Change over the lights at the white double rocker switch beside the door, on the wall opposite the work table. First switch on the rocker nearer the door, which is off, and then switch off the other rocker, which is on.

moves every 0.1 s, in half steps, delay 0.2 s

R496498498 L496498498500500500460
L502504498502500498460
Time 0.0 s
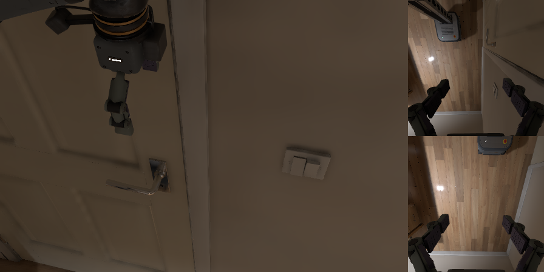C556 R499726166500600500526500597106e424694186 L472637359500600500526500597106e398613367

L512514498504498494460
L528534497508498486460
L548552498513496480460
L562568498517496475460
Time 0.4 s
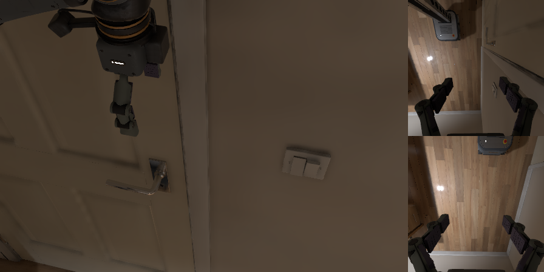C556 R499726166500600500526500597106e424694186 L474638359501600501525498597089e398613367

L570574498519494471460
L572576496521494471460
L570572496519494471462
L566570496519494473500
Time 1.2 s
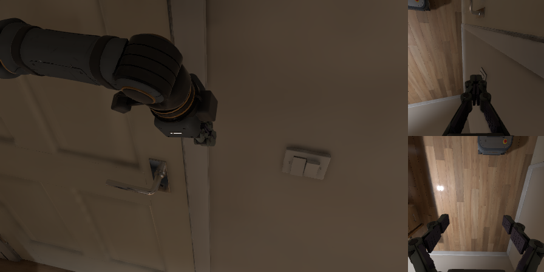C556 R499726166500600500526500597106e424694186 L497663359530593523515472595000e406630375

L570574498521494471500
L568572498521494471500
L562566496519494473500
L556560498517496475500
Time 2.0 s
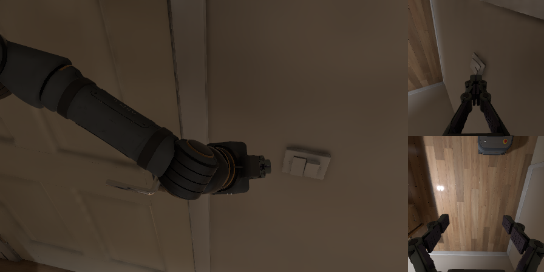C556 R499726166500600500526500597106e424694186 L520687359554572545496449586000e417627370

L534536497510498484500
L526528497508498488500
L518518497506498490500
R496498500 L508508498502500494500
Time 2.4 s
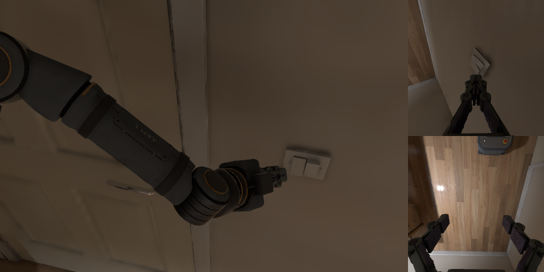C556 R500726166500600500526500597106e424694186 L528695359559563550489445583000e426621361

L500502498
hold
hold
hold
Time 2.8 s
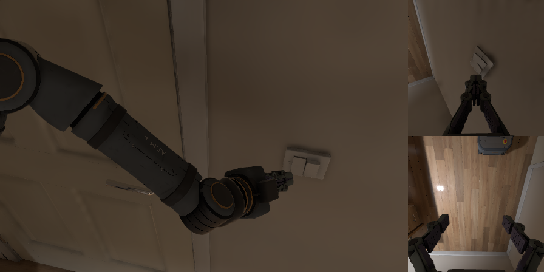C556 R500726166500600500526500597106e424694186 L530697359561560551487444582000e430619357

hold
hold
hold
L492494500
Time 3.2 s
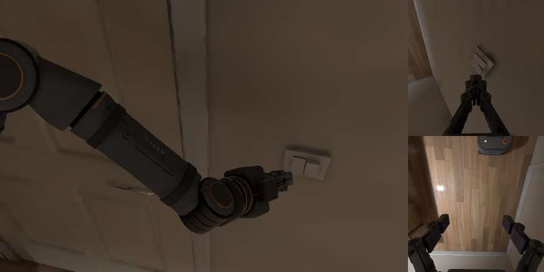C556 R499726167500600500526500597106e424694186 L530697359561560551487444582000e431619357

hold
L492494500
hold
hold
L504524502
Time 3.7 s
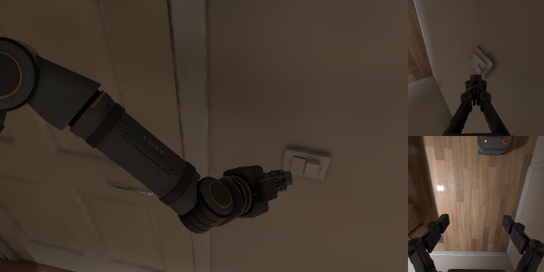C556 R499726167500600500526500597106e424694186 L529697359561560551487444582000e430620358

L514552506
L524584515
L527592521
L525580527
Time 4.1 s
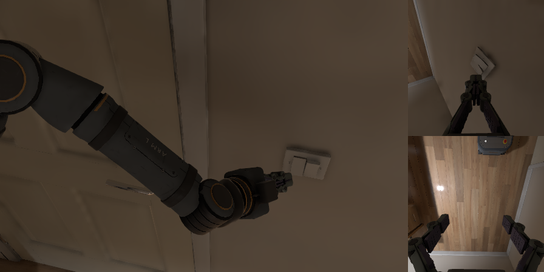C556 R499725166500600500526500597106e424694186 L530700359561560551487444582000e432620356

L519556531
L511526532
L505508532
L501498530
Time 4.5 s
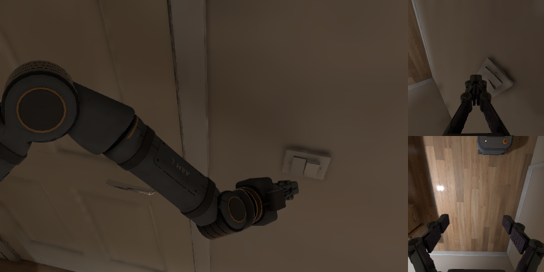C556 R500726166500600500526500597106e424694186 L536715364561560551487443581000e442625350

L501496526
L501496520
L503496516502500500500
L502496512
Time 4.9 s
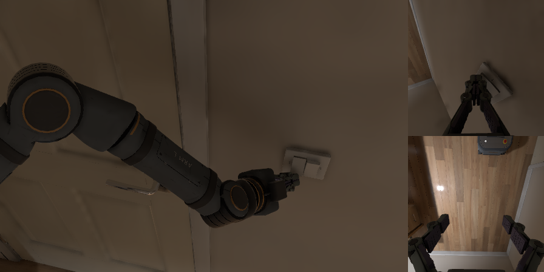C556 R499725167500600500526500597106e424694186 L537716370561560551487444582000e441628352

L502496512
hold
hold
L492498488
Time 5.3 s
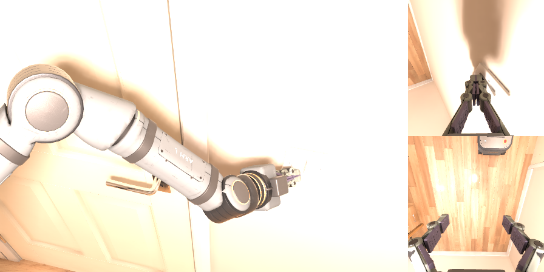C556 R499726166500600500526500597106e424694186 L538716371561560551488443581000e441628353

L491496472
L501482458
L515462458
L533446467
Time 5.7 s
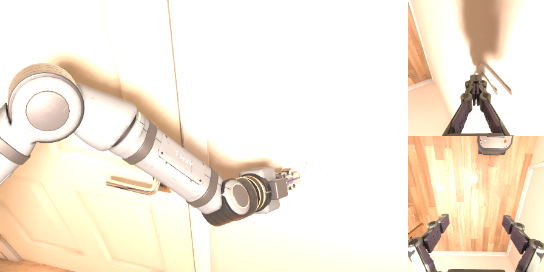C556 R500726167500600500526500597106e424694186 L537716369561560551487443581000e442628352

L541442481
L536454501
L523472517
L511488526
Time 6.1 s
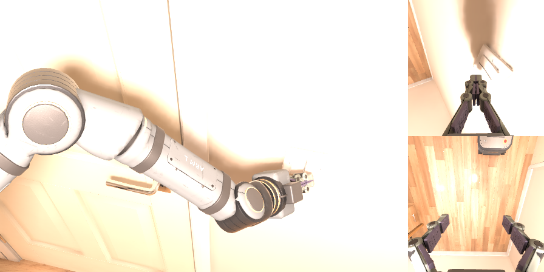C556 R499726166500600500526500597106e424694186 L542709364561560552487443581000e444623345

L505494528
L501496522
L500496516
L500498512
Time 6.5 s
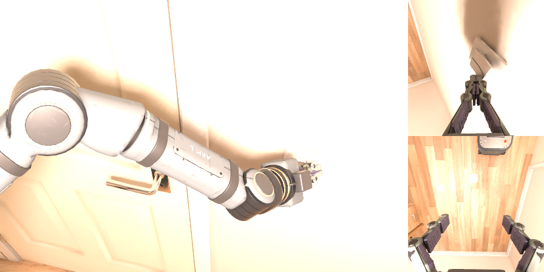C556 R499725167500600500526500597106e424694186 L546706368561560551488443582000e445623345

hold
L500498510
hold
hold
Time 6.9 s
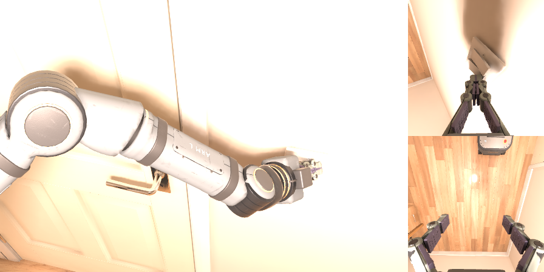C556 R499726166500600500526500597106e424694186 L546706369561560551488443582000e444624346

R498498502 L494496496
L485496478
L464490447
L441486418500500500540
L421476403500500498540
R492498496 L407472403500500498540
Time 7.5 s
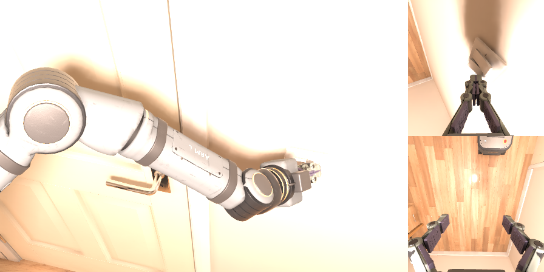C556 R500726167500600500526500597106e424694186 L545706367561560551487443581000e444623345

L401470415500500500540
L400470429500500500540
L418476449500500502540
R498498502 L439482466500498500540
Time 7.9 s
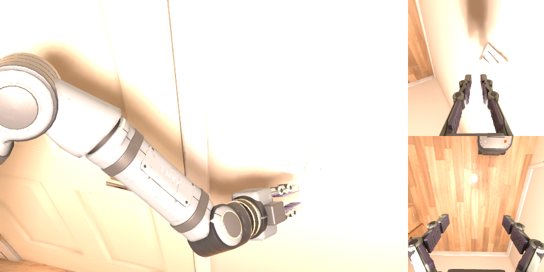C556 R499726166500600500526500597106e424694186 L533702352562560551487443581020e438615346

L465490483500498502540
L484494492500498500537
hold
L496498500500500500500
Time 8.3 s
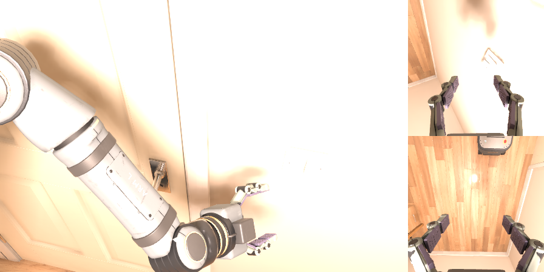C556 R499726167500600500526500597106e424694186 L519698343562560552487443581083e432610347

hold
hold
L496496500
hold
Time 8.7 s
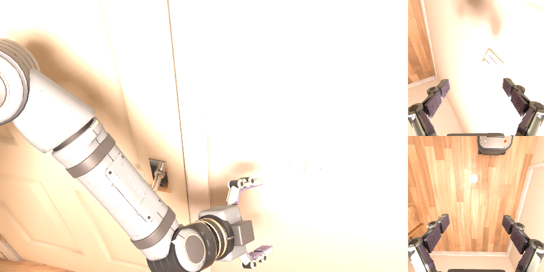C556 R500726166500600500526500597106e424694186 L519698342561560552487443581106e432610347

hold
hold
hold
hold
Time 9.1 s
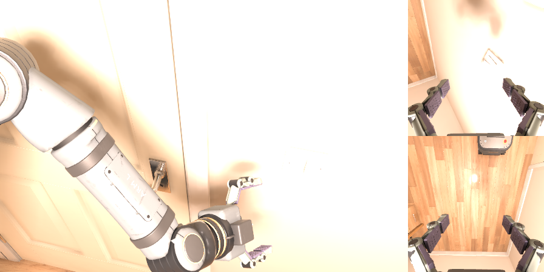C556 R499726166500600500526500597106e424694186 L519698342561560552487443581106e432610347

hold
hold
hold
hold
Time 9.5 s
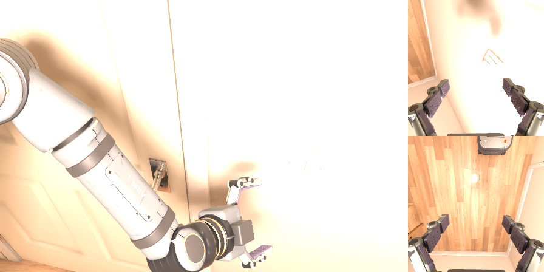C556 R499726166500600500526500597106e424694186 L519698342561560552487443581106e432610347

hold
hold
hold
hold
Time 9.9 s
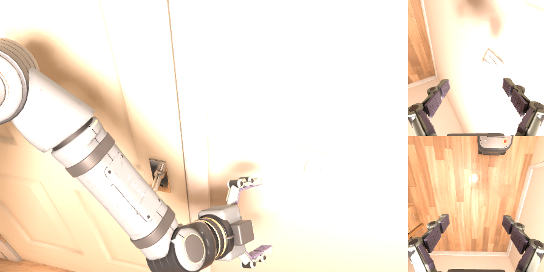C556 R499726166500600500526500597106e424694186 L519698342561560552487443581106e432610347

done
